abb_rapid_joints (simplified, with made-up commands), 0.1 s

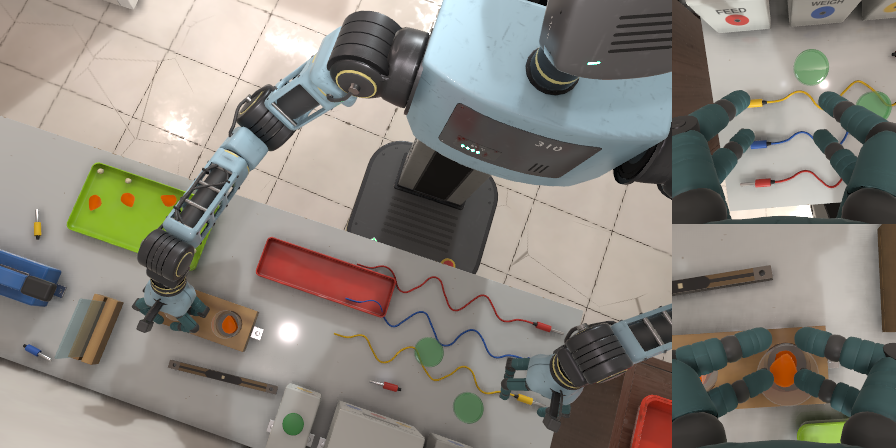R joints 7 32 12 92 34 -77 84, 524 -457 69, 48 -3 -88, -6 -100 0, 14, tips 19 -15 109, 19 15 109, -19 15 109, -19 -16 109. L joints 25 50 -36 130 -138 94 -43, 439 198 146, 37 -4 -93, -9 -100 0, 53, tips 18 35 131, 19 -34 131, -19 -34 131, -19 35 131. Torso joints 743. Base. Camera 453 -163 1136, -19 -5 -98, -32 95 1
T_ROB_R: MoveAbsJ [6.6,32.4,12.2,92.5,33.8,-76.8,84.0], v10, fine, tool0;
T_ROB_R: g_MoveTo 14.1;
T_ROB_R: Set_thumb [18.6,-15.5,108.7];
T_ROB_R: Set_index [18.6,14.9,108.7];
T_ROB_R: Set_middle [-18.6,15.4,108.9];
T_ROB_R: Set_ring [-18.6,-15.9,109.1];
T_ROB_L: MoveAbsJ [24.7,50.2,-36.3,130.0,-138.2,93.5,-42.8], v10, fine, tool0;
T_ROB_L: g_MoveTo 53.1;
T_ROB_L: Set_thumb [18.4,34.8,130.6];
T_ROB_L: Set_index [18.6,-34.5,131.1];
T_ROB_L: Set_middle [-18.6,-34.3,131.0];
T_ROB_L: Set_ring [-18.6,34.5,130.9];
Set_torso [742.9];
Set_base [0.0,0.0,0.0];

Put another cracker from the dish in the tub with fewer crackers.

T_ROB_R: g_MoveTo 20.8;
T_ROB_R: Set_thumb [18.6,-18.1,109.3];
T_ROB_R: Set_index [18.6,18.3,109.2];
T_ROB_R: Set_middle [-18.6,18.5,109.0];
T_ROB_R: Set_ring [-18.6,-18.4,109.4];
T_ROB_L: g_MoveTo 53.5;
T_ROB_L: Set_thumb [18.4,35.3,130.7];
T_ROB_L: Set_index [18.6,-35.4,131.1];
T_ROB_L: Set_middle [-18.6,-34.1,131.0];
T_ROB_L: Set_ring [-18.6,35.3,130.9];
